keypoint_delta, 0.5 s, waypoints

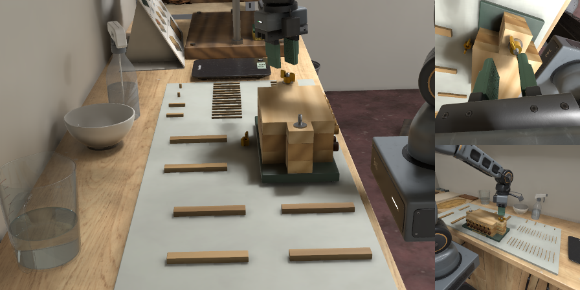R 122 384 1329, 5 100 -2, 90 -3 44, 30. Base. Camera 557, -1 40 92, 100 3 0

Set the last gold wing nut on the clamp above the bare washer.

R390504447585487435550485532 B500500500
